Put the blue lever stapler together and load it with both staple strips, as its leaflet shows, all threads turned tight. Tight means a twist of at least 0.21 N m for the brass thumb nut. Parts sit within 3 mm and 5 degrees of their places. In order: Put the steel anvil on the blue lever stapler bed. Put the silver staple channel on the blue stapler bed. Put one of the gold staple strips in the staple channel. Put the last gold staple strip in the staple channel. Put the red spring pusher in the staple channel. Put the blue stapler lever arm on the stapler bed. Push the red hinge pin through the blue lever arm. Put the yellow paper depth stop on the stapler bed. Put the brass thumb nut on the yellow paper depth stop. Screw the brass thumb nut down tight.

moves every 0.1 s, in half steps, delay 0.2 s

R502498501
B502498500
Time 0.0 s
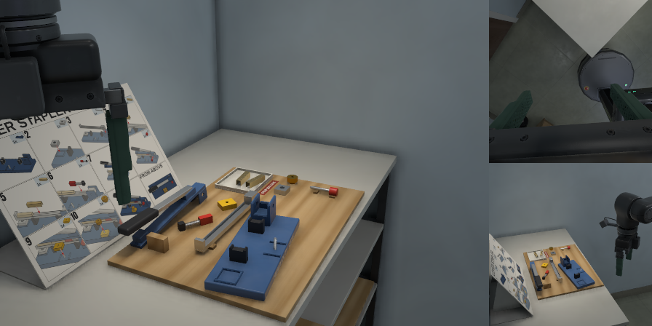C521 R459542333500600500594500533110e540463293

B507494500
R504500502 B514488500
B522481500
B529475499
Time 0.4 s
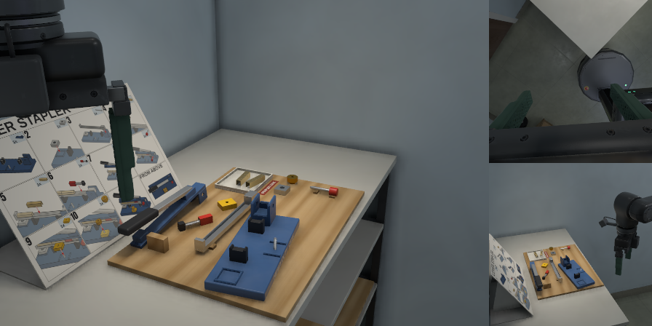C521 R460542335500600500594500533110e541463295

B535470499
B539466499
B543462499
B547459499
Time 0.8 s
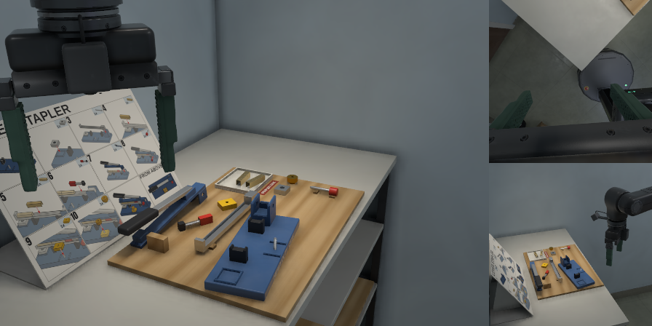C521 R467542352500600500595500533110e547463310

B550457499
B551456499
B551456499
B550456499
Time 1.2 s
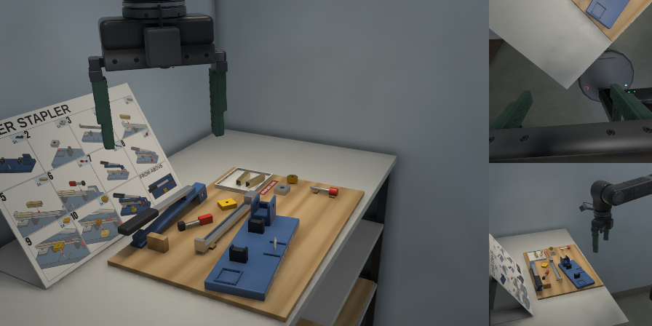C521 R478542378500600500595500532110e557463335

B549458499
B547460500
B543463500
B538467499
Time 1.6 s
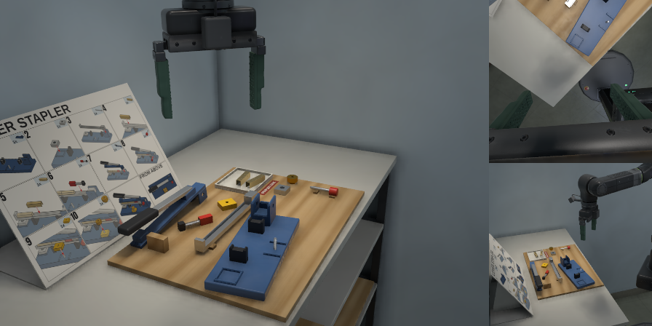C521 R489542406500600500595500532110e568463362

B533471499
B527476499
B520482500
B514489500
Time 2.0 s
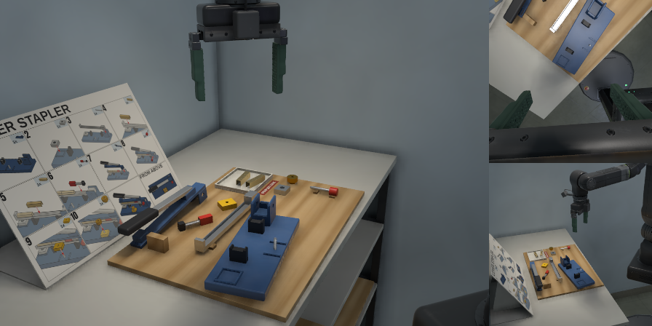C521 R497542426500600500595500532110e577463384

B507495500
hold
hold
hold
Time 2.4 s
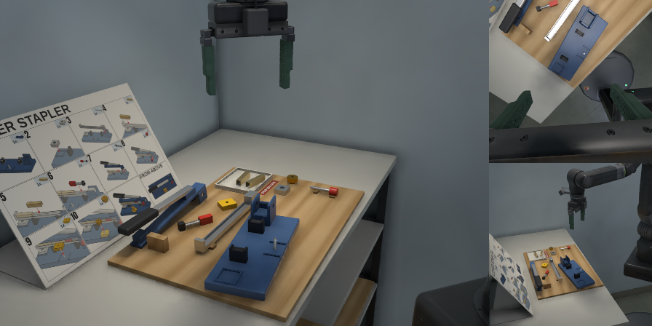C521 R500542432500600500595500532110e580463392

hold
R509514525500480500460
R515530549500456500460
R520544568500440500460
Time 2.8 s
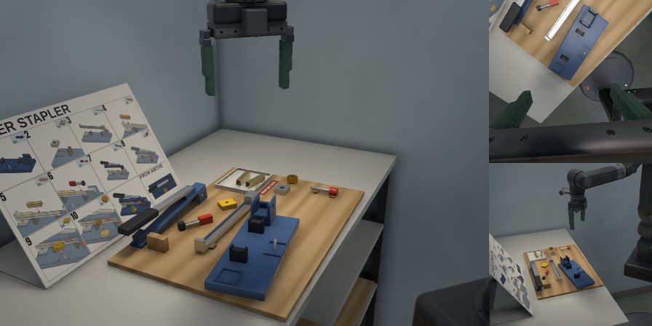C521 R499543432500600500594500534110e580463391

R521550577500432500500
R523552582500428500460
R523552582502426501465
R524554580502426501500
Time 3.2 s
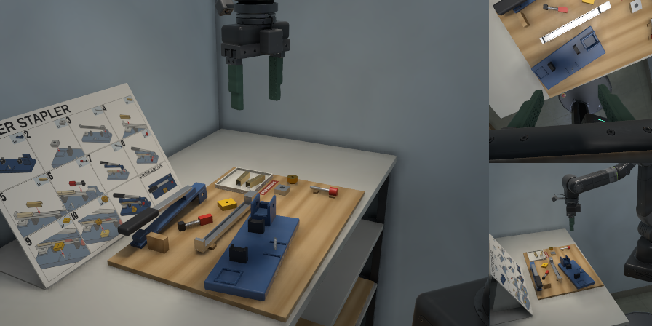C521 R503553448500600500569500573070e576464396

R524552580500426500500
R523550578500426500500
R520548575502428501500
R520546568502428501500
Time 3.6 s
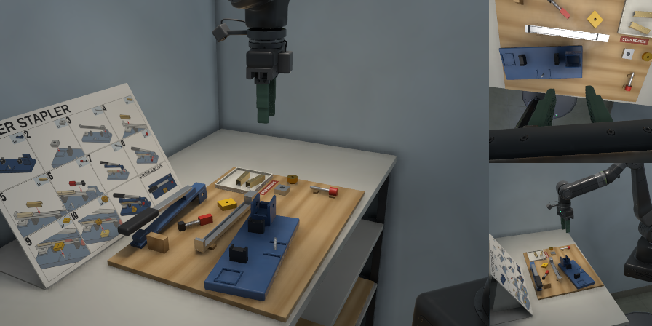C521 R508565466500600499519501598041e569468406

R519546561502426501500
R517544556502426501500
R516540552502426501500
R514538546502426501500
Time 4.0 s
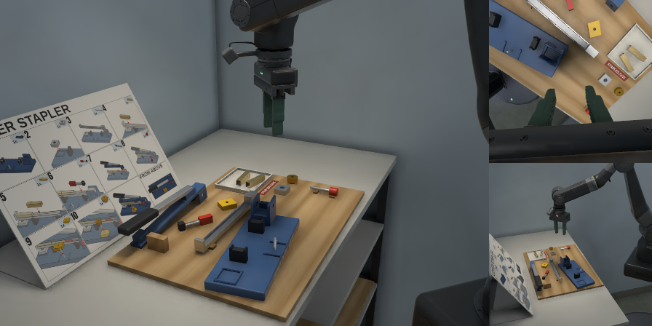C521 R512576481500600500464500593041e564472416

R514538542500428500500
R515542545500438500500
R515550549502450501500
R516562552502472501500
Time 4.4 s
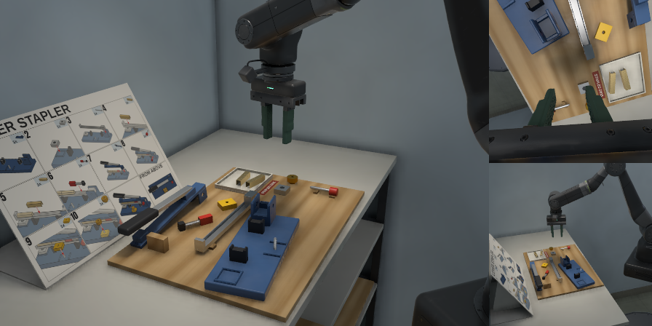C521 R515585491500600499421500561041e560477425

R517574554
R515580549
R511580537
R507564520
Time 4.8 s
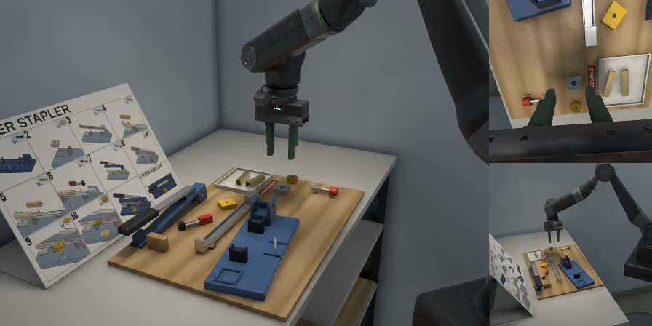C521 R518600503500600500411500546041e555485436

R505546509
R504524501
hold
R501498498500498500500
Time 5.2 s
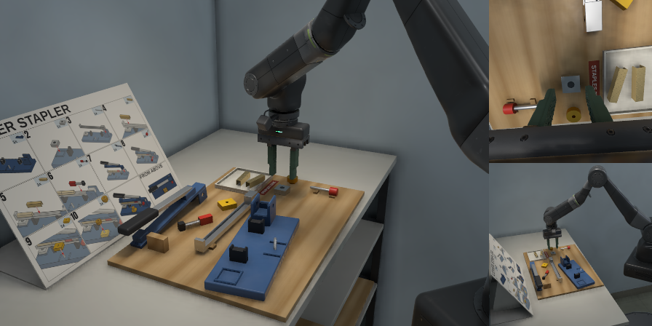C521 R519613507500600500412500547041e551493444

R501498498
hold
hold
hold
R503498497
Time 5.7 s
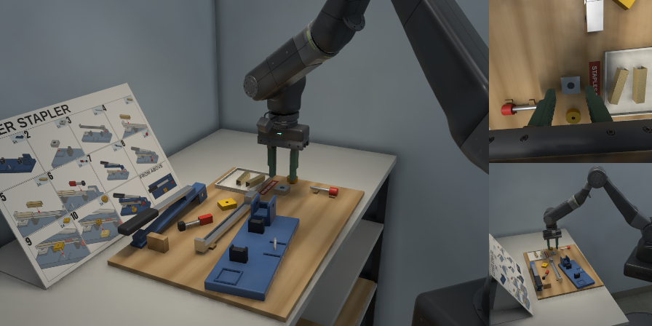C521 R519613507500600500411500546041e551494445

R503496497
hold
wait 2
R502518501502502501500
R502536501
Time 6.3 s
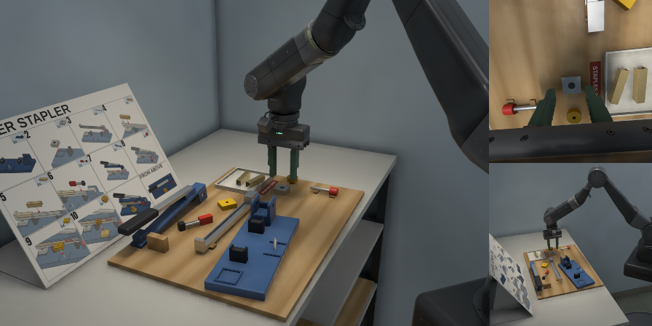C521 R519613507500600500411500546041e551494445

R502540501500502500500
R502530501
R503514499
R501502498
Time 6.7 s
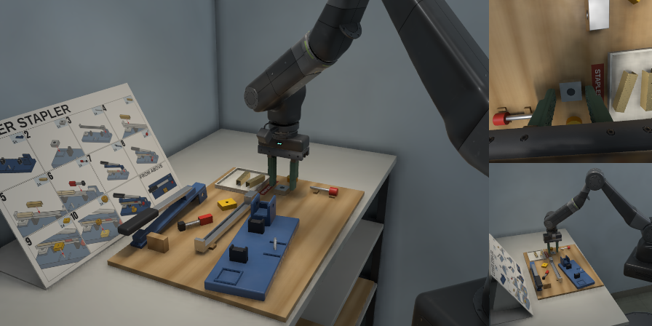C521 R519620508500600500412500547041e549497447

R501498498
hold
R503498499500500500478
hold
hold
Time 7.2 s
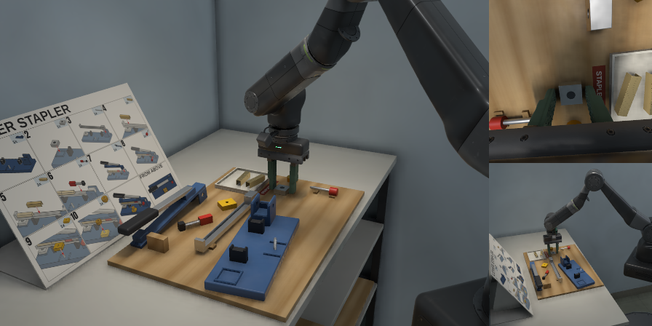C521 R519621508500600500412500547041e549498448

hold
R501494498
R500472496
R499446487
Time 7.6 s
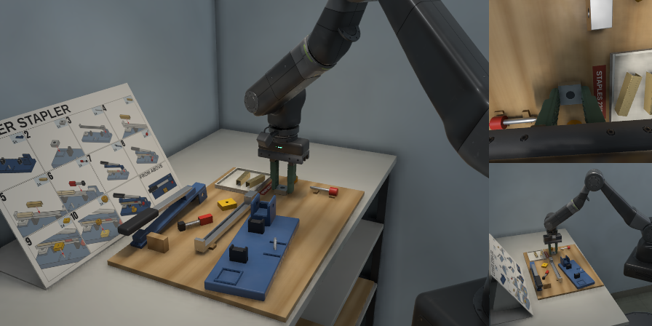C521 R519621508500600500412500547029e549498448

R491432462
R483432440
R477444422500498500500
R475458411498496499500
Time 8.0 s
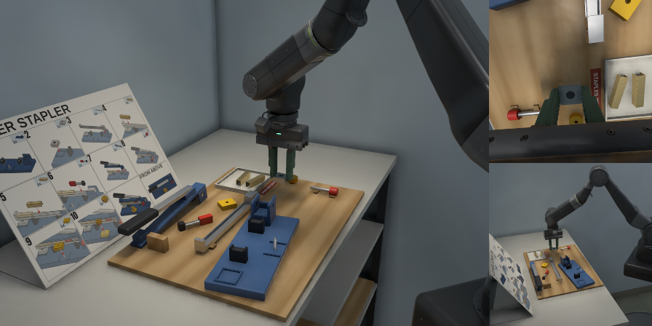C521 R517610502500600501412499547029e551492442

R473470405498494499500
R473478405500492500500
R474484404500492500500
R472488403499494502500
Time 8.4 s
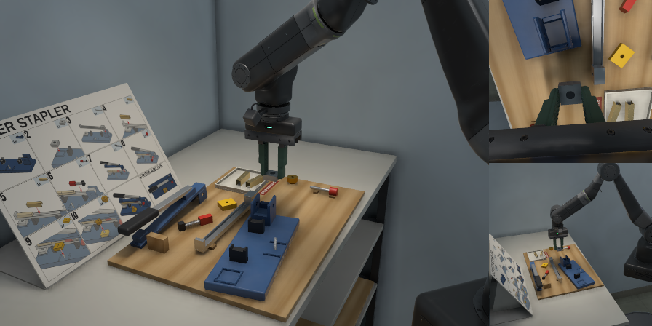C521 R511602483500600501410500544029e552482428

R472492403499494502500
R472494403500494500500
R472494403500494500500
R472496403498494499500
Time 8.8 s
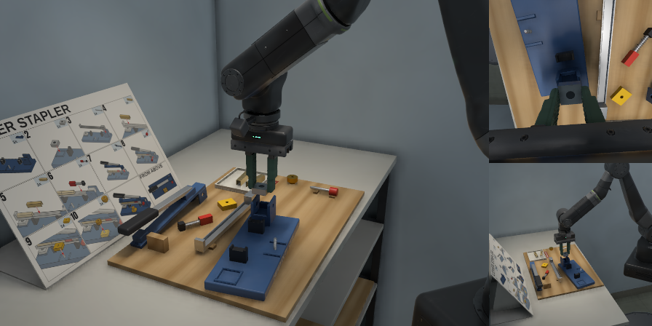C521 R505600461500600501408500539029e552477416

R474498404497494501500
R474502404499494502500
R474510404500494500500
R472520407500494500500
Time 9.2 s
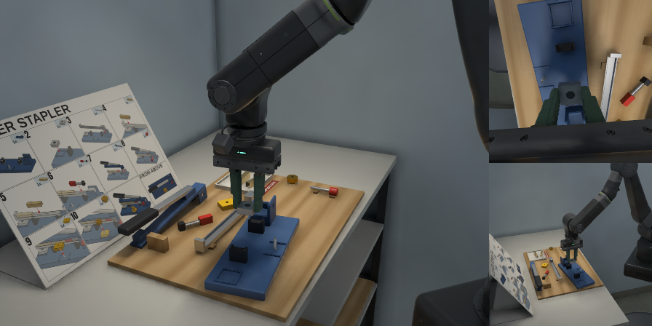C521 R498600440500600501406500535029e552475405

R476534420
R481546434497498501500
R490548460
R497540481
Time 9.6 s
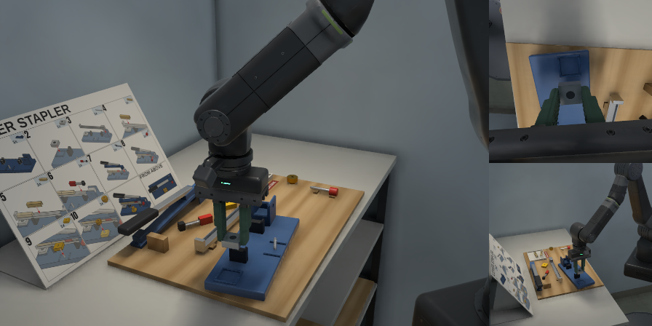C521 R492606421500600501405500532029e547476395

R500522494
hold
hold
hold
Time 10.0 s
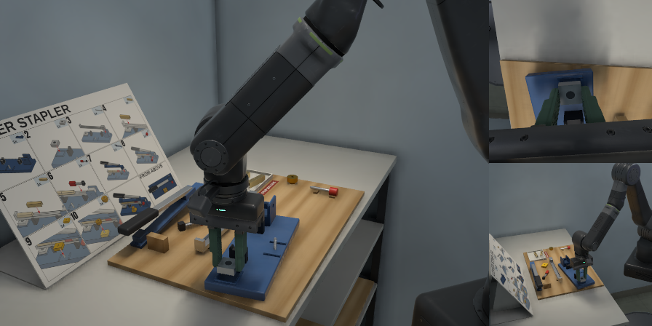C521 R490613417500600500405500531029e541480394

hold
hold
R501498503
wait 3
R502506501
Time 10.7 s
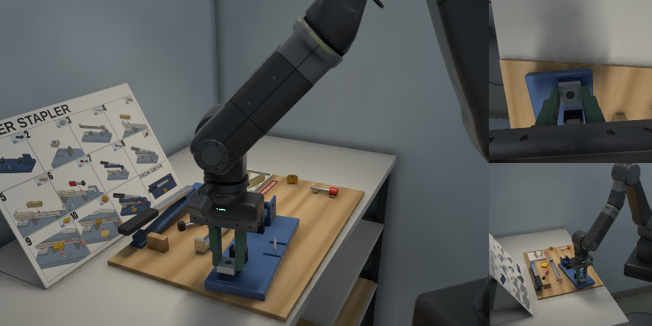C521 R490613417500600500405500531029e541480394

R503516503
R503518503
R502516501
hold
hold
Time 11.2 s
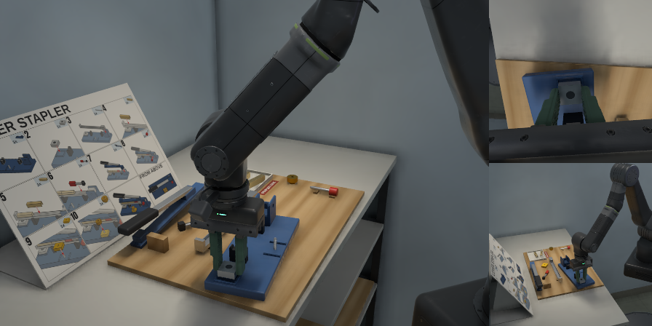C521 R490616418500600500405500531029e539481394

R502500501
hold
R502500501500500500510
R502500501500500500507
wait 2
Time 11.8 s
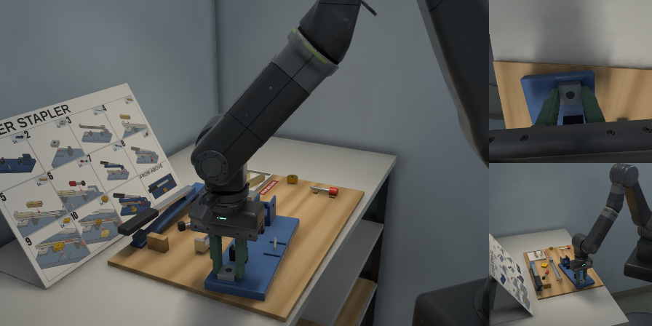C521 R490617417500600500405500531029e538482394

R502494501
R501472503
R502450507
R504434527
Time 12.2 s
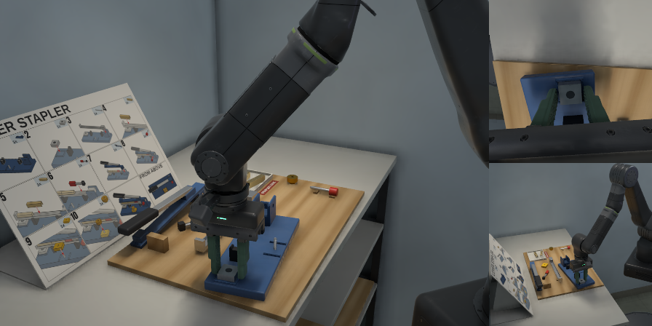C521 R490617417500600500405500531036e538482394

R504430551
R503446574500504500500
R504468588500508500500
R503486596500510500500
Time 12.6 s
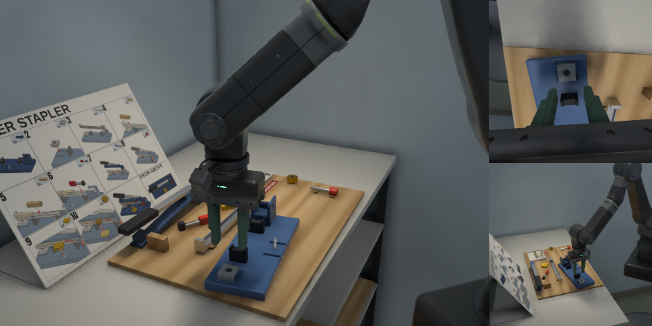C521 R491604424500600500405500531036e547476396

R502498598502510501500
R504506598502508501500
R504510598501506498500
R504510598500508500500
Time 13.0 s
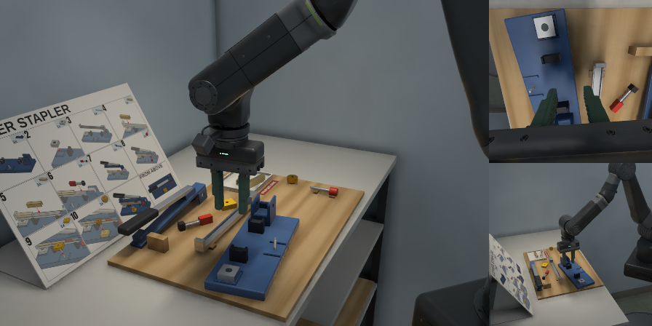C521 R491600444499600500407499538036e547478406

R504514594502508501500
R504524581502506501500
R503536563500504500500
R503542536
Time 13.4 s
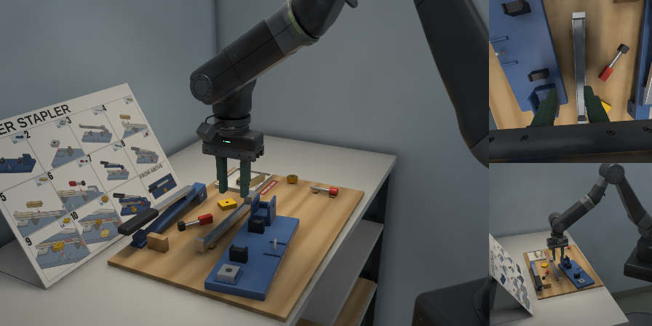C521 R492603466500600500410500543036e544483418

R503538510
R503520497
R503504497502500501500
R503498499
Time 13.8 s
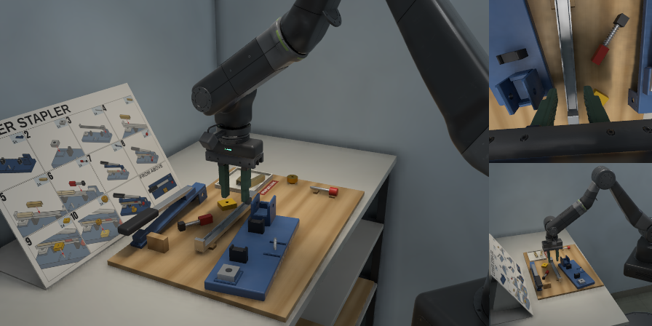C521 R492611475500600500411500545036e539490425

hold
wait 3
R503498497
hold
hold
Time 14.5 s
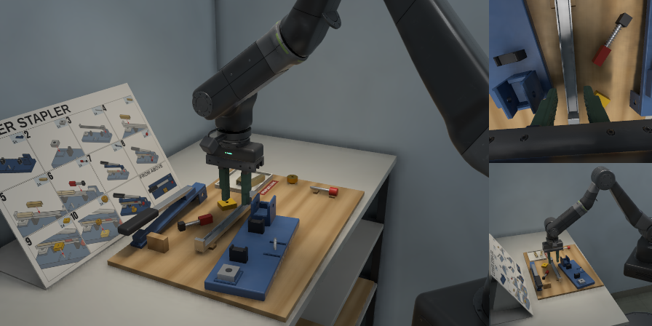C521 R492612475500600500411500545036e539490425

hold
R503498499500500500495
hold
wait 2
R502510501
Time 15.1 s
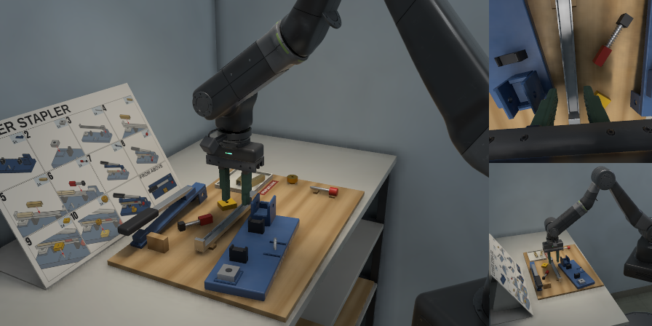C521 R492612474500600500411500545031e539490425

R502532501
R502544501
R503542499
R503526499
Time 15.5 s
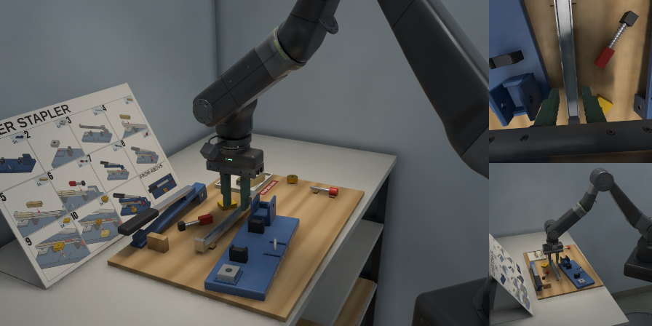C521 R492617475500600500411500545031e537492426

R503510499
hold
hold
R503498499500500500481
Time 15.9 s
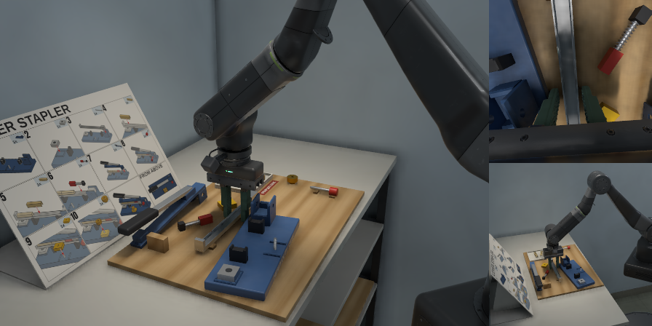C521 R492622475500600500411500545031e535495428

hold
hold
hold
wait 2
R501494498
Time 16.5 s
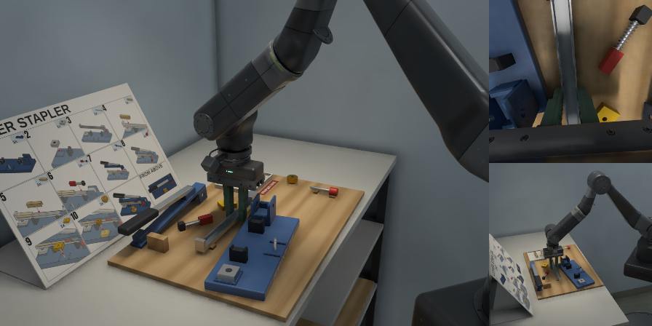C521 R492622475500600500411500545020e535495428

R501470498
R502442494500500500490
R510420480
R515412463500498500500
R520428439500492500500
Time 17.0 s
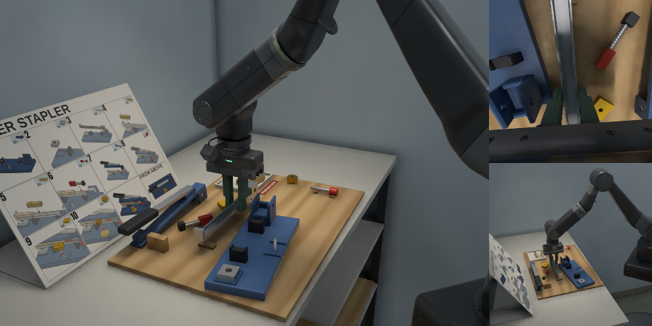C521 R492614474500600500411500545020e537492426

R527452420500484500500
R530474413500482500500
R529490417500484500500
R521508437500490500500
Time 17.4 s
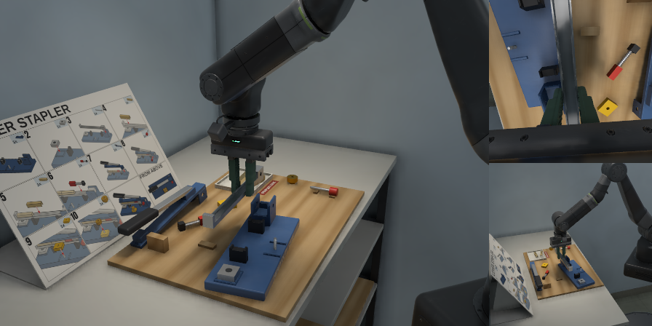C521 R497601459500600501407500537020e547480415

R513516462
R507512483
hold
R504498500
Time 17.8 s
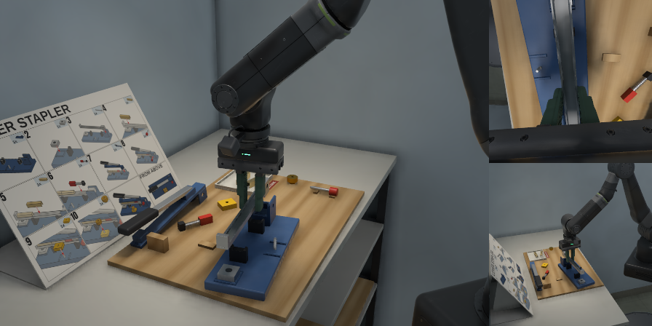C521 R500603448500600501405500532020e550476408

hold
R503500499
R502510501
R502520501
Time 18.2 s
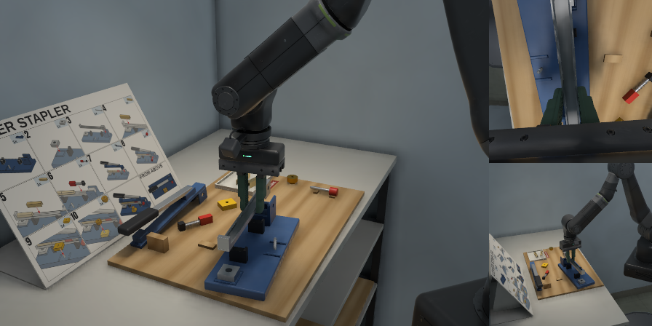C521 R501603447500600501405500532020e550476408

R503524499
R503524499
R504518501
R505514504
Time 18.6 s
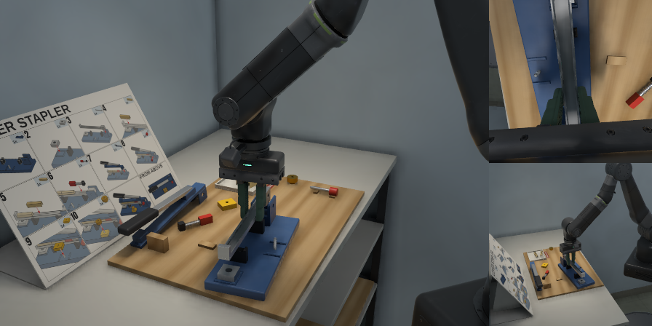C521 R501608447500600501405500532020e547478409

R503510503
R503506503
R504504501
R503504499
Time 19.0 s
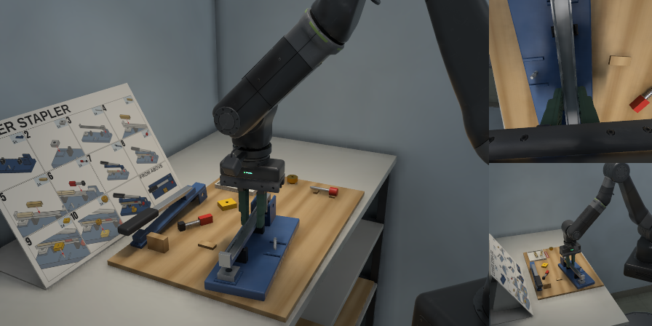C521 R501611448500600501405500532020e545480410

R503504499
R503504499
R503502499
R503500499
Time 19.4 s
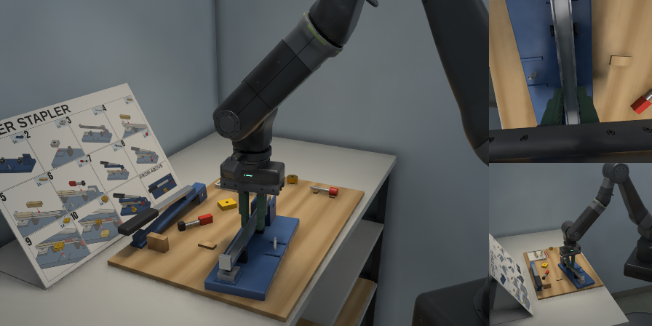C521 R501613449500600501405500532020e544481411

R503500499500500500500
hold
R503500499500500500510
R503500499500500500506
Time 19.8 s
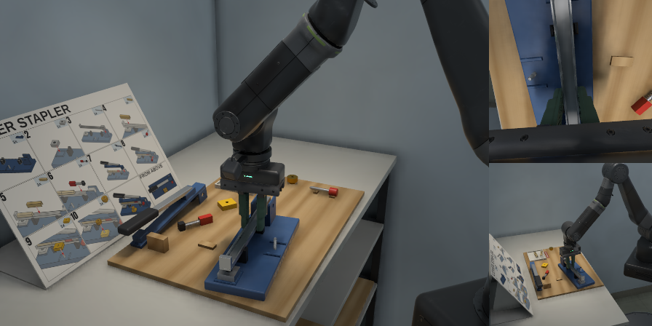C521 R501613448500600500405500531020e544481411

hold
hold
hold
hold
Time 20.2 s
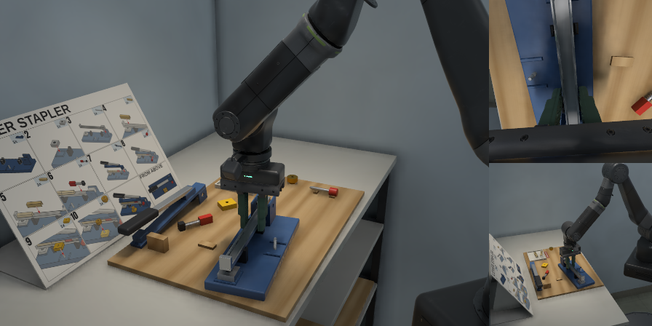C521 R501613448500600500405500531026e544481411

R502494501
R502468501
R502444505
R505440536500504500500
R505454573500510500500
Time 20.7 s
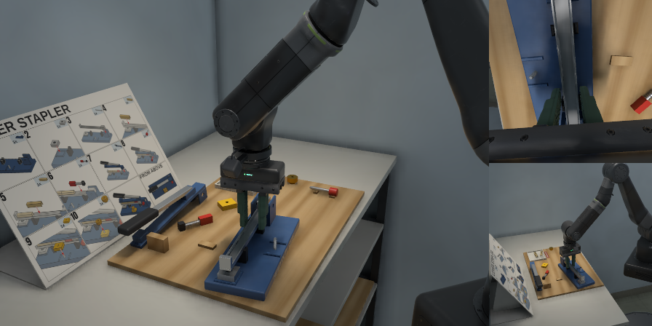C521 R501611449500600500405500531026e545480411

R505478597500514500500
R506498605500518500500
R507508606500520500500
R507512606500518500500
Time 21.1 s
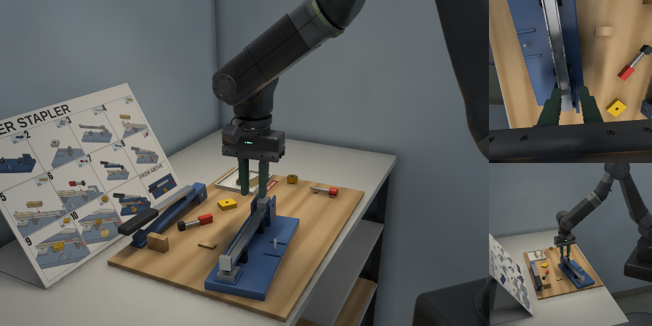C521 R502601462500600500407500537026e550479415

R507512606502516501500
R507512606502516501500
R508512604502516501500
R508512604500518500500
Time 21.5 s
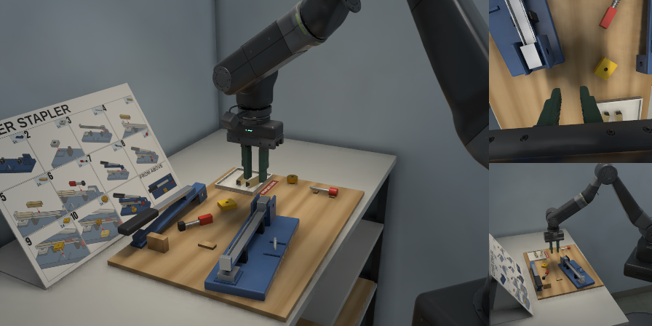C521 R503604486500600500413500550026e547486430

R508512600500518500500
R507516591502518501500
R507522565
R504524538502504501500
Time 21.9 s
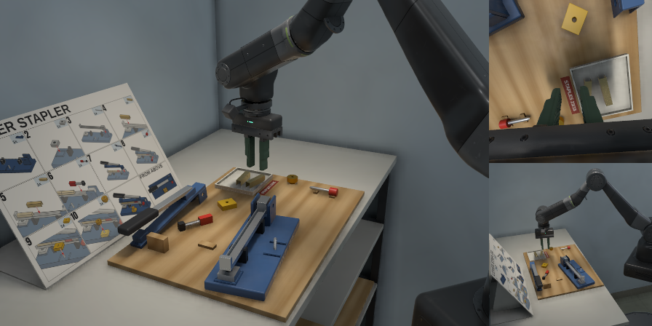C521 R504607510500600499421501561026e545497444

R502516516
hold
hold
hold
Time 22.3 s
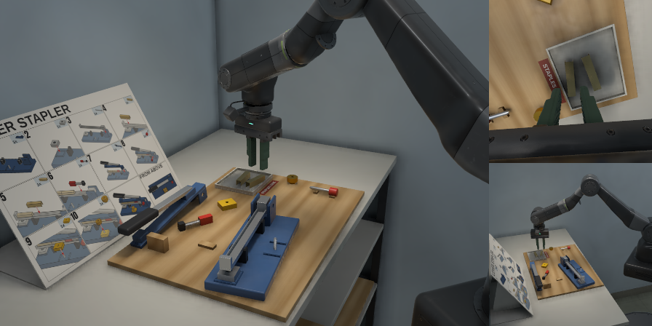C521 R505612520500600500424500565026e544505451

R502518501
R504536501
R504540501
R503528499
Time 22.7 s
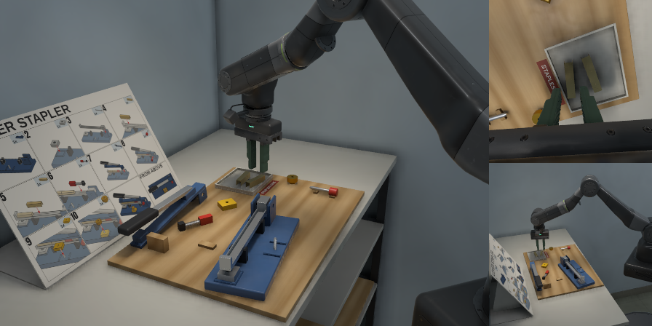C521 R505615520500600500424500565026e544505451

R503516499
hold
hold
R503498499500500500484
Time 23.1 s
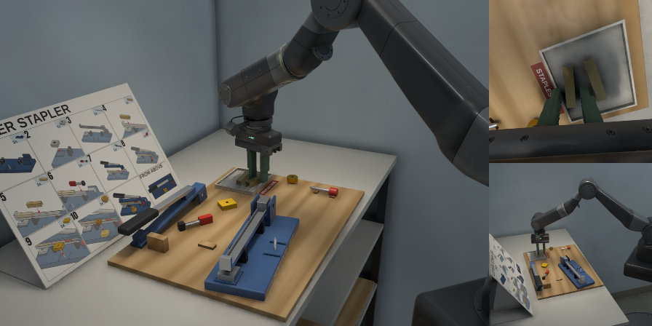C521 R505620520500600500424500565026e542509453

hold
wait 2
R501492496
R501468492
R500442483
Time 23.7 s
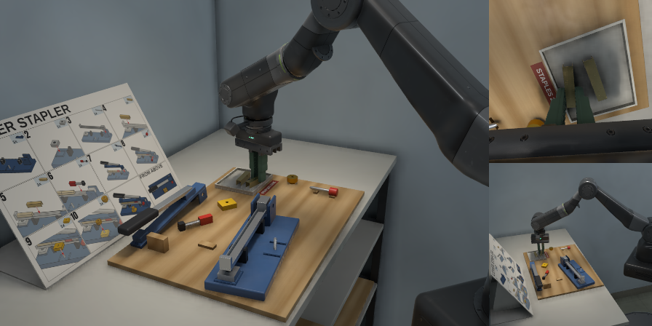C521 R505620520500600500424500565012e542509453

R497430458
R493432431
R490446410500494500500
R490462399498488499500
